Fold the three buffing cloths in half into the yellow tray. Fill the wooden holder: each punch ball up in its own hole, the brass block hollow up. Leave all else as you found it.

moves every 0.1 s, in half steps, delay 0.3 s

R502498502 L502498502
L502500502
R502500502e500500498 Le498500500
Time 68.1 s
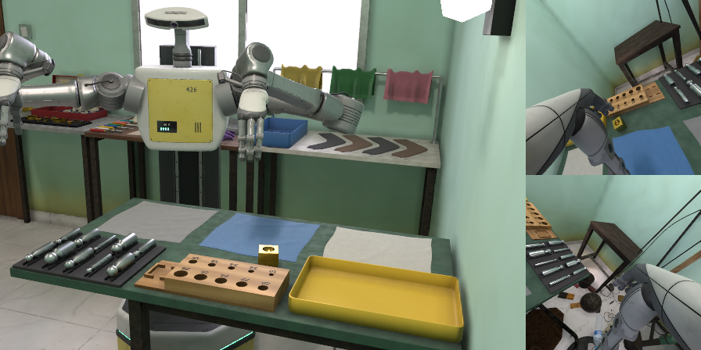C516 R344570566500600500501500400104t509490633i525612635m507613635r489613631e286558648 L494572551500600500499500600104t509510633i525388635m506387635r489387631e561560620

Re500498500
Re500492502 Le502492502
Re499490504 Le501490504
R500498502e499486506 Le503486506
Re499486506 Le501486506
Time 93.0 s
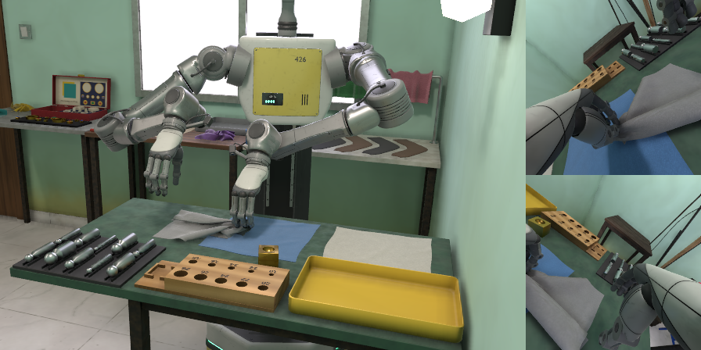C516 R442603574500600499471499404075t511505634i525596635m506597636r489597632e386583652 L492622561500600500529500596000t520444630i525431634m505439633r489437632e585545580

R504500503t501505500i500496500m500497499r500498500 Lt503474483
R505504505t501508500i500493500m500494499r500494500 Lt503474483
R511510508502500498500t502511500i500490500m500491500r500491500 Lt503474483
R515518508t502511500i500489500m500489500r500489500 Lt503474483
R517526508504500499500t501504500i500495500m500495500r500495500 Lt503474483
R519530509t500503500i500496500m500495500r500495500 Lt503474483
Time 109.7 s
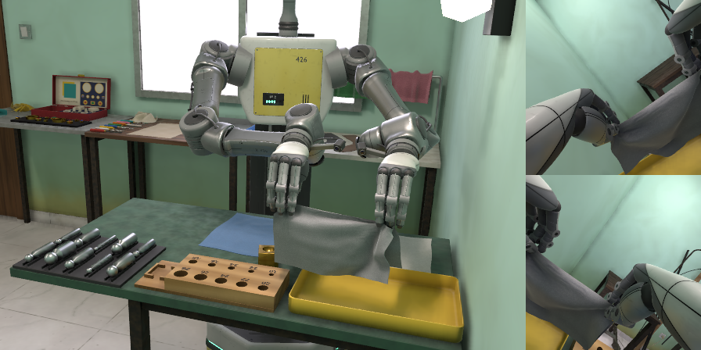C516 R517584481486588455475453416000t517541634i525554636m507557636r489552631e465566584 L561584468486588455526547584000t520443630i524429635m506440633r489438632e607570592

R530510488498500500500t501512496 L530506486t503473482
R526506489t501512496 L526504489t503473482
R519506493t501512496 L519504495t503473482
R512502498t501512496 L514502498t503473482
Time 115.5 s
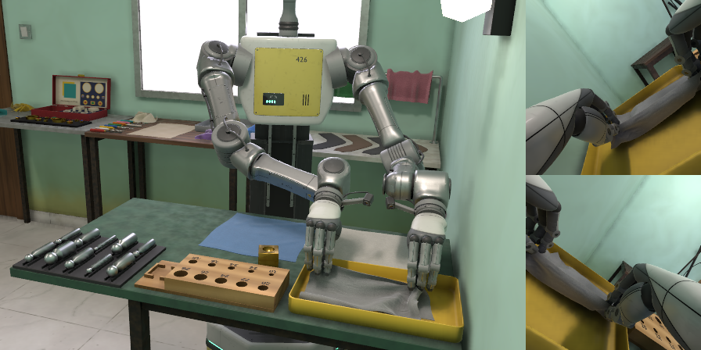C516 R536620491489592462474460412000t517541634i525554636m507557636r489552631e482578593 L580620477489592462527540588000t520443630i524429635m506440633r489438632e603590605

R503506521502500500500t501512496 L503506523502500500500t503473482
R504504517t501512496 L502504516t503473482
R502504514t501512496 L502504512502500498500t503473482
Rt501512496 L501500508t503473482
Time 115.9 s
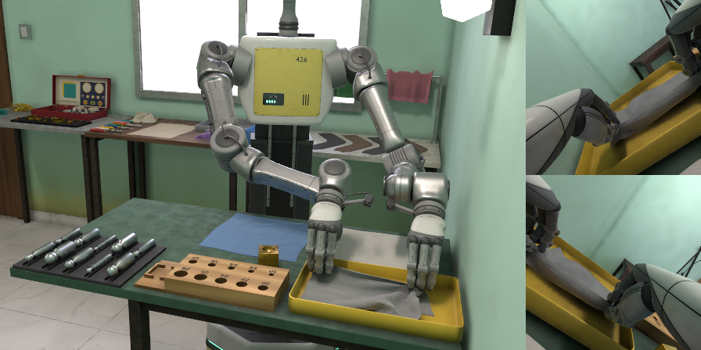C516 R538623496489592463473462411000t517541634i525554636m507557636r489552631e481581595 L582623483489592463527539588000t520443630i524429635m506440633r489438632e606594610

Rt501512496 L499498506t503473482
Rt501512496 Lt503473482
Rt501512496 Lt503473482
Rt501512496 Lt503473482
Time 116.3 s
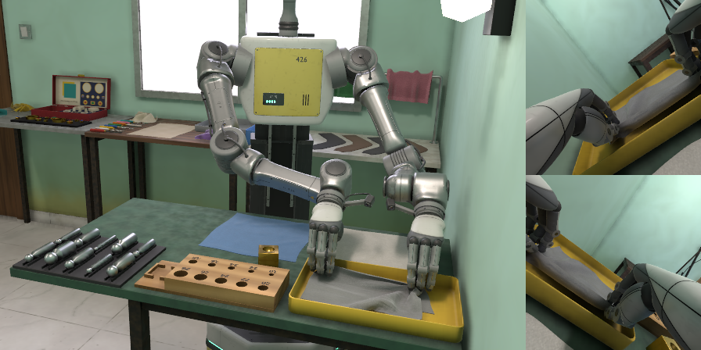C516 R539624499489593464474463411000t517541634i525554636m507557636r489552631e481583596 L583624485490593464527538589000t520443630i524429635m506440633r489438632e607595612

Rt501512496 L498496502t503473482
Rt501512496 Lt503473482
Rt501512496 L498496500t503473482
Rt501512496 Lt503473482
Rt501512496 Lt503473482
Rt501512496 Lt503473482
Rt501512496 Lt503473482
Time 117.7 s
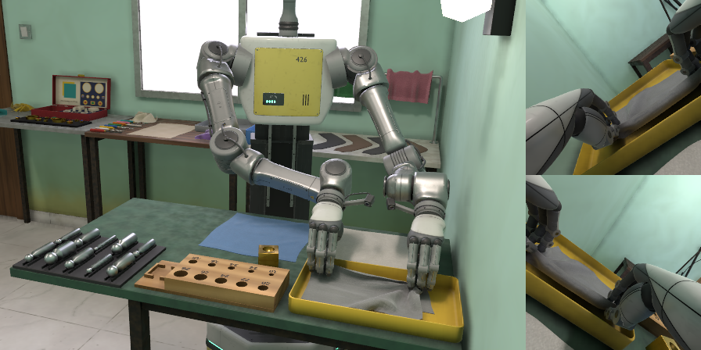C516 R539624499489593464474463411010t516537634i525562636m507565636r489564633e481583596 L583623485489593464527538589000t519449630i524431634m506434633r489429632e607595612

R497492504t499496500 L499492504t499504500r500498500
R499490504 L499490504i500501500
R499488504t500499500i500500501r500501500 L497488504
R499486506 L499484506
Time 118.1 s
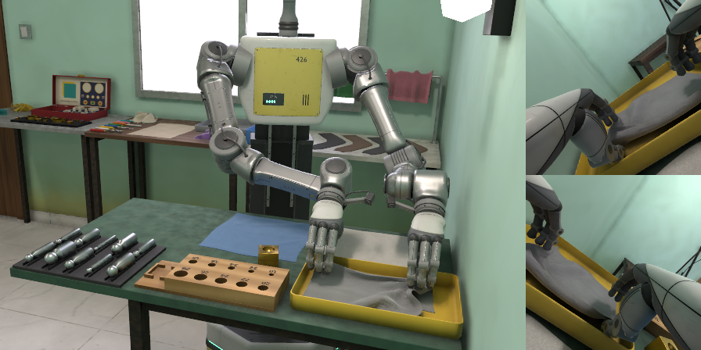C516 R539622499489593464474463411045t513520634i525581635m507581636r489581631e481583596 L583622485490593464527537589046t514480634i525418636m506418635r489419632e607595612

R497480506502500498500t500501500 L499480506502500500500t500499500
R497474506504500499500t500502500 L499474506t500498500
R497466506504500499500e496484487 L497466508504500499500
R497460510504500499500 L495460509506500497500
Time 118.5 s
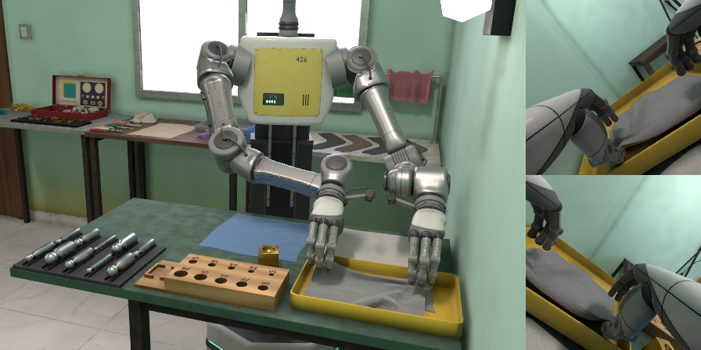C516 R539621500489593464474463411047t513518634i525581636m507582636r489582631e481582595 L583621486490593464527537589047t513482634i525419636m506418635r489418632e608595612

R494456511506500497500 L494454511506500497500
R494454511508500497500 L492452511508500497500
R492454511510500497500 L495454509508500497500
R493458509510500499500 L493458509510502497500
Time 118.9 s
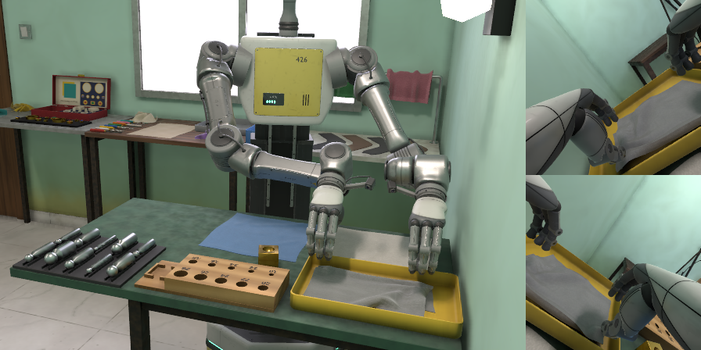C516 R539614501491594467473466410045t514520634i525581636m507582636r489582631e479580594 L583614487491594467527534590045t513480634i525419636m506418635r489418632e609593611

R493466509508500499500 L493466509
R495472507 L493470507506500499500
R497484506502502498500 L497484506
hold
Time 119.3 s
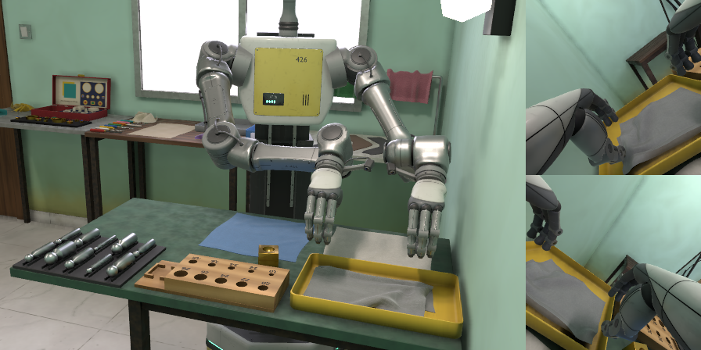C516 R538605503492596474473473408045t514520634i525581636m507582636r489582631e477578592 L582605489492596473528528592045t514480634i525419636m506418635r489418632e611590608

R500498502500500500500
hold
Rt500502500i500496500m500497500r500498500 Lt500498500i500503500m500502500r500503500
R496502497502500498500t501506500i500493500m500494500r500495500 L497500495502500498500t501494500i500506500m500505500r500506500
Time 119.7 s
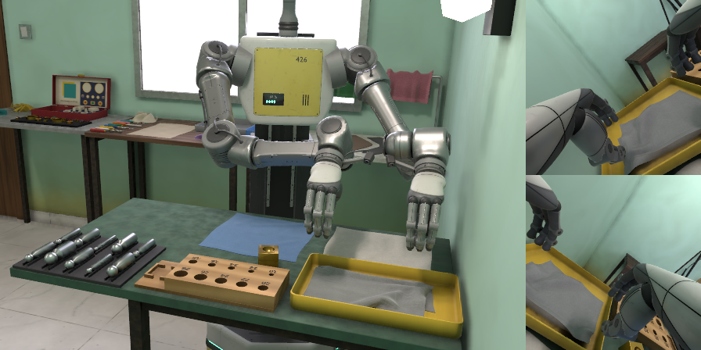C516 R538603504493597475472474408045t514520634i525581636m507582636r489582631e477577591 L582603490492597475528526592045t514480634i525419636m506418635r489418632e611588607

R495508491504500499500t501509500i500490500m500491500r500491500 L497506490504500499500t501491500i500509500m500508500r500509500
R496514483508500497500t502511500m500489500r500489500 L495514481506500497500t502489500i500511500m500510500r500510500
R495520479510500497500t502510500i500493500m500494500r500493500 L495520477508500497500t502490500i500506500m500510500r500506500
R495524477510500497500t501504500i500495500m500494500r500495500 L495524475510500497500t501497500i500505500m500505500r500505500
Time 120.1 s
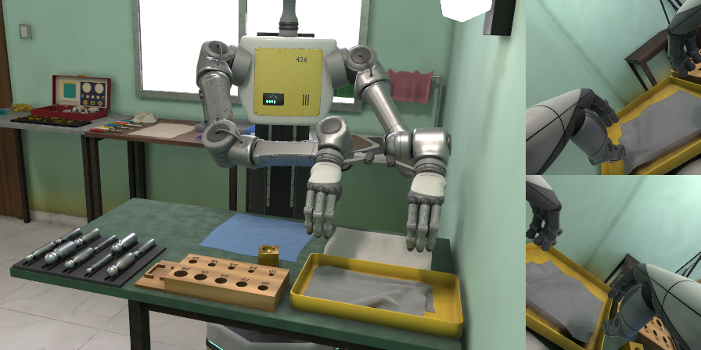C516 R537603503493597476472475407037t514523634i525576636m507578636r489579631e477577591 L582603489493597476528525593039t514477634i525423636m506421635r489422632e611588606

R495528479508500497500t500503500r500497500 L495526475511500495500t500497500m500504500r500503500
R497530481508500497500t500502499i499496499m500497499 L495530477511500495500t500497499i500505499m500501500
R496532483508500497500t500501500i500499499 L495532479508500497500t501488497i499508498m500503499
R496534487508500497500 L496534483506500497500t500501500i500501500m501500500
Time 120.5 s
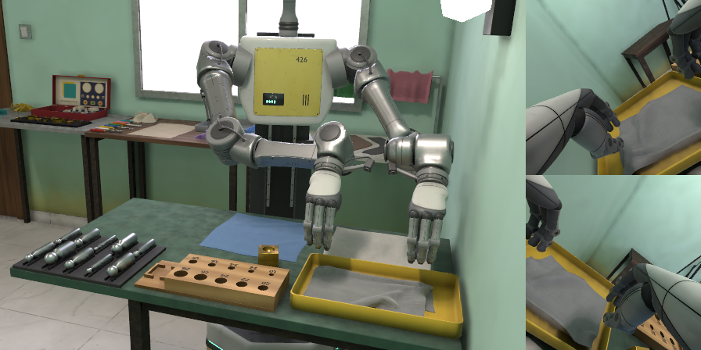C516 R537609499494598484472483406019t516533634i525568636m507568636r489569631e480575590 L581608484494598483529518594020t516467634i525432636m506431635r489431632e608583601

R497536492506500497500e518488499 L496534487506500497500t500495498i500502499m500502499
R499534496505500497500 L497534494t499505502i501495501m500500501
R496530497 L497528495502500498500
R498526500502500498500 L498526500502500498500
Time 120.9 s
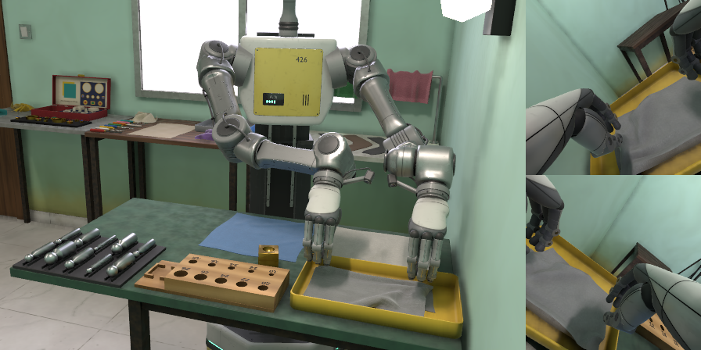C516 R537616495496599490472490405016t516534634i525566635m507566635r489568631e484573590 L581616480497599490529511595011t517462633i524437635m507433635r489433632e603578596

R498522502 L498522500502500498500i500499500
R498518502 L498518502
R497514504 L498514502
R497510504500500500500 L498510502
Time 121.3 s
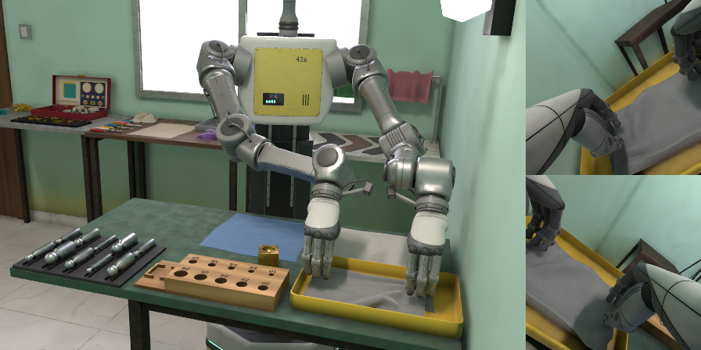C516 R537623494497600493471492405016t516534634i525566635m507566635r489568631e486572590 L581622478497600492529508595016t516465635i525433635m506433636r489433632e599576594

R497506504 L497506504
R498502502
hold
Lt500501500
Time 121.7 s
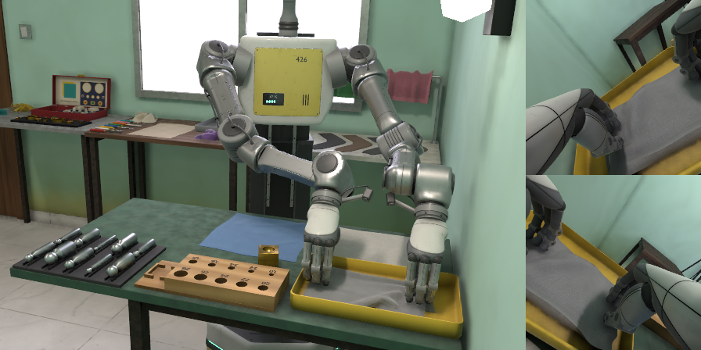C516 R537626494497600493471492405015t516534634i525566635m507566635r489568631e488573591 L581626478498600493529508595016t516466635i525433635m506433636r489433632e597575593

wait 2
R497500504 L499500504
L501500506
R499500506 L505500511
L508498513t500502500
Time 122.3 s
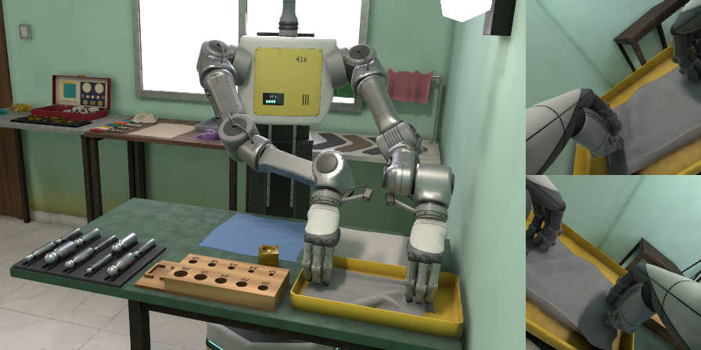C516 R537626494497600493471492404015t516535634i525566635m507566635r489568631e488573591 L581626478498600493529508595015t516465634i525433635m506433636r489433632e597575593

R499500508 L510498514
R501500508t500498501 L510498514
R501500508 L508498515t500502500
R501500508t499497501 L508498515
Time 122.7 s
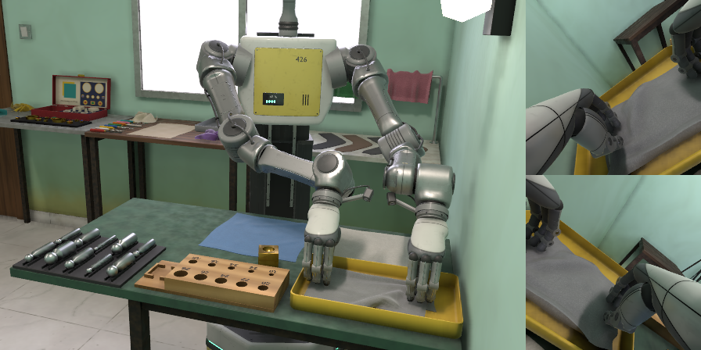C516 R537626495497600493471492405014t516536634i525566635m507566635r489568631e488573591 L582626480498600492529508595015t516465634i525433635m506433636r489433632e599577594

R499500508 L508498515
R499500508t499496501 L508498513t500502501
R499500508 L508498513t500501500m500501499r500501500
R499500508 L507498511t500496499i500503499m500502499r500505500
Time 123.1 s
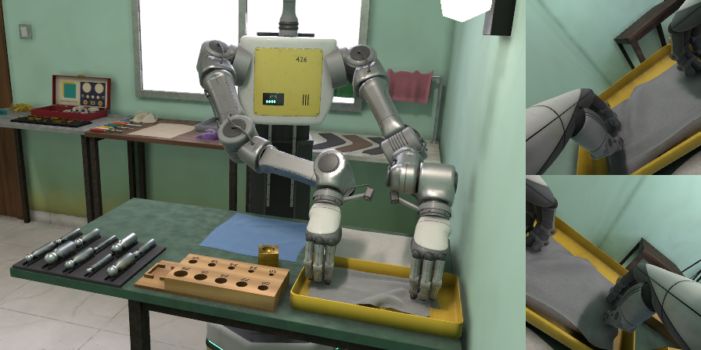C516 R538626496497600493471492404014t516536634i525566635m507566635r489568631e488574592 L584626482498600492529508595016t516466634i525433635m506433636r489433632e601579597

L505500509t501491498i499505499m500504499r500506500
R497500506t499496500 L501498506t501490497i499506498
Lt500492498
L497496504t499497500i500502500m500501500r500502500
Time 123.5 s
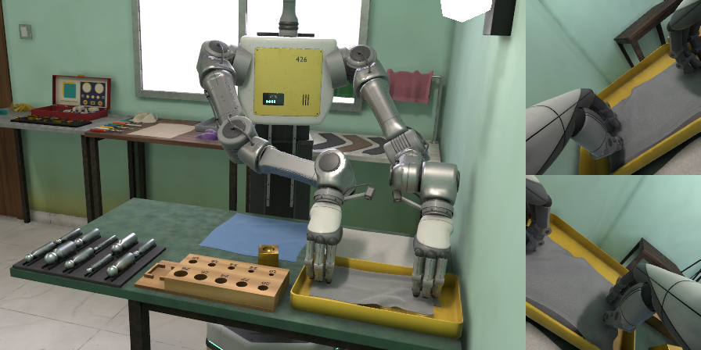C516 R538626496497600493471492404015t516535635i525566635m507566635r489568631e487574592 L586626484498600492529508595013t516464633i525435635m506435635r489435632e604581599

Lt498509503i501494502m500496501r500494500
Rt500498500
Rt500499500
R496500501 L496498499t499505501
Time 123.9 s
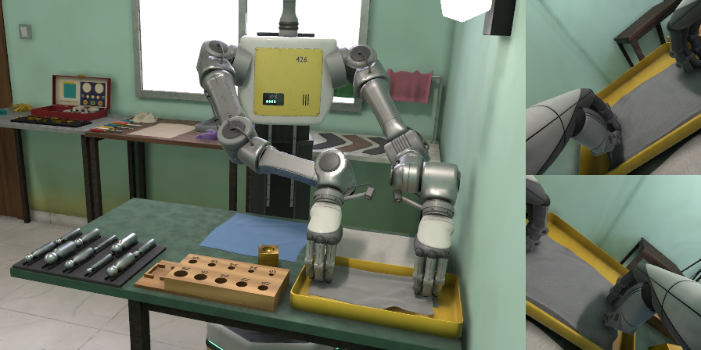C516 R538626497497600493471492405017t516533634i525566635m507566635r489568631e487574592 L586626484498600493529508595001t518456632i524439634m506438634r489439632e604582599

R494500497 L494498497
R491500495t500500501 L491498495
R489500492 L489500492t500502500
R487500492500500500500 L487500492
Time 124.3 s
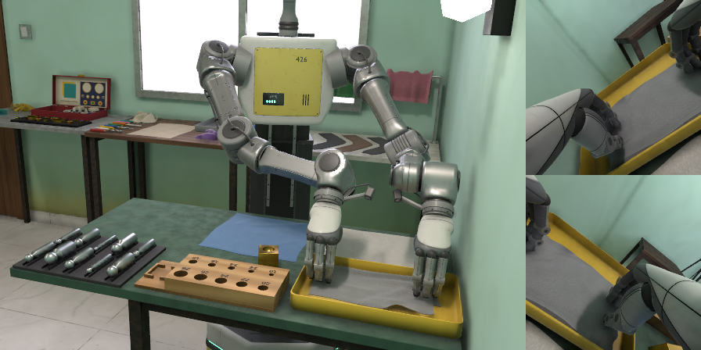C516 R538626497497600493471492405017t516533634i525566635m507566635r489568631e487574592 L586626484498600493529508595015t516465634i525433635m506434635r489433632e604581599

R487500490t500501500 L487500490t500501500
R487500490t500501500 L487500490
R489500492 L489500492
R491500495t500501500 L491500495t500499500
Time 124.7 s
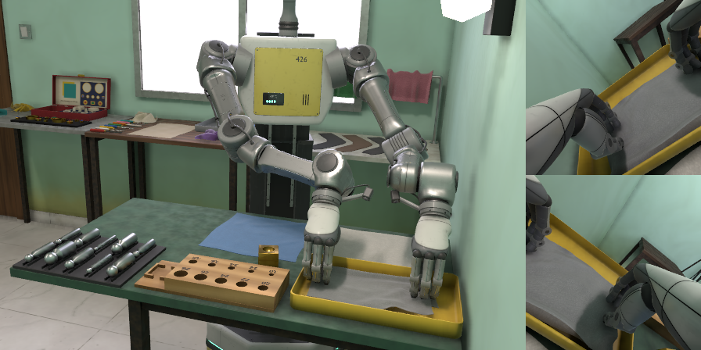C516 R537625495498600493471493404017t516533635i525566635m507566635r489568631e488573591 L584626483498600493529508595017t516467634i525433635m506434635r489433632e602580597

Rt500501500 L492498497500500500500
R496494501 L494492499
R495486503t500501499 L496484501t500499500
R495476505 L496474499
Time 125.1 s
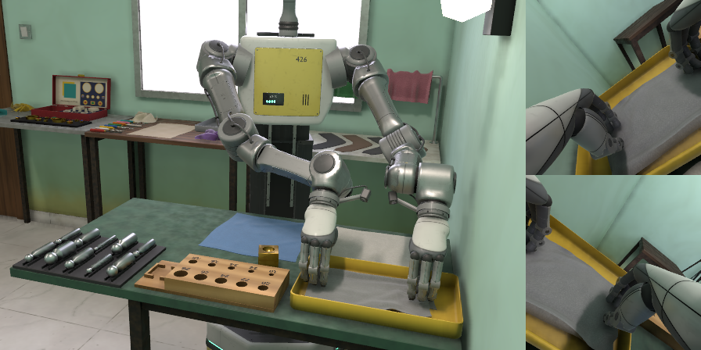C516 R535626493497600493471493404016t516534635i525566635m507566635r489568631e488572591 L582626480498600493529507595017t516467634i525433635m506434635r489433632e600577595

R495466509 L494468499
R494460513498500500500 L492468497
R490460515496500501500 L491470493498500500500
R488464516494500501500 L489474490496500501500
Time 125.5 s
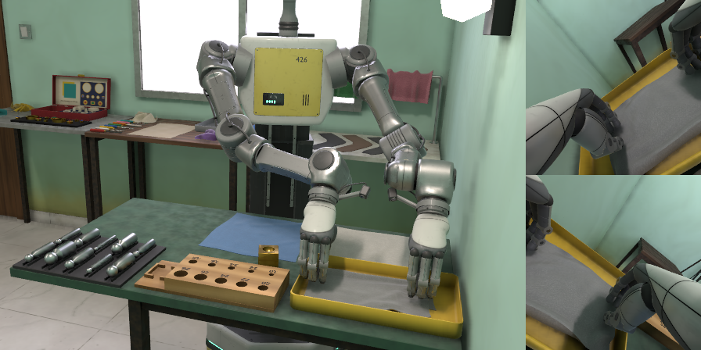C516 R535623493497600493471493405015t516535634i525566635m507566635r489568631e486572590 L582623479498600493529507595016t516466634i525433635m506434635r489433632e599577594

R485468518494500503500 L490480488494500501500
R485470520492500503500e470506498 L490486486494500501500
R487474520492500503500 L490488486494500501500
R488482516494500503500 L491490491494500501500
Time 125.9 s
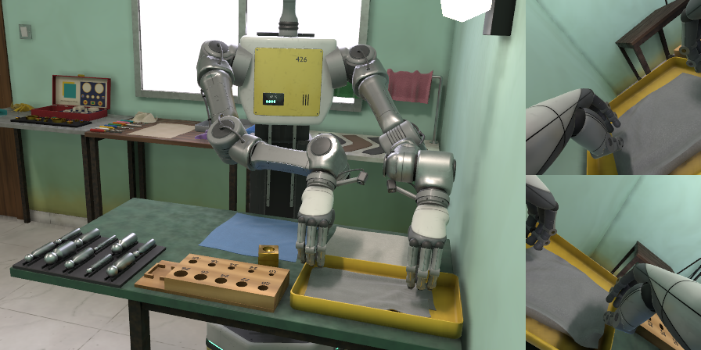C516 R533615496497599489471489405015t516535634i525566635m507566635r489568631e481574590 L580618477497600491529509595016t516466634i525433635m506434635r489433632e599574593

R490488511496500501500 L495494495
R495492505 L498498500498498502500
R497496504
L497498504498500500500
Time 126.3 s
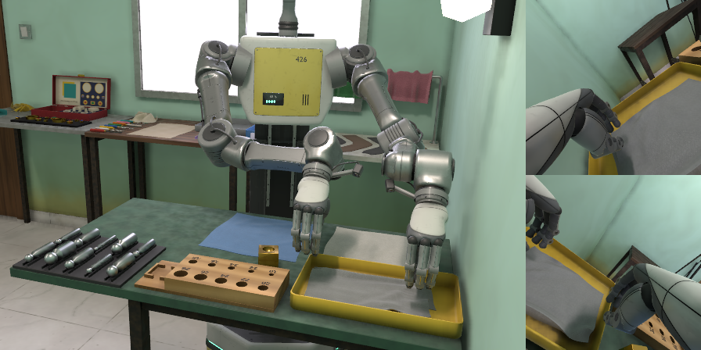C516 R531611499495599484472483406015t516535634i525566635m507566635r489568631e475576590 L579616474497599487529513595016t516466634i525433635m506433635r489433632e597572591

hold
hold
L499496504
R498496502e505504497 Le497498494
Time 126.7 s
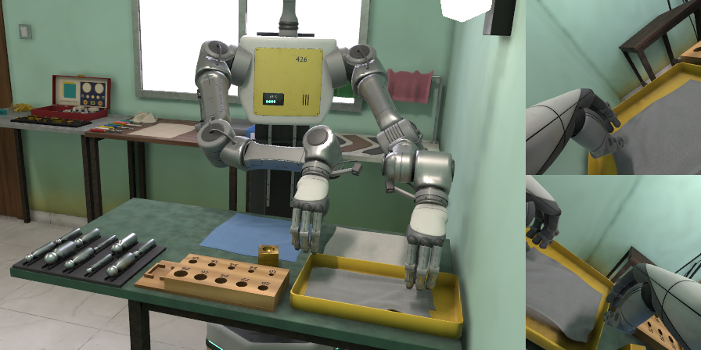C516 R530610499495598483472483406015t516535634i525566635m507566635r489568631e474577590 L578616474496599486529514595016t516466634i525433635m506433635r489433632e597572591

Re503510494 Le499506492
Re503514492 L498496502e499512492
Re503516490 L498494502e499514492
Re503518490 Le499518492
Re503522490 Le499522490
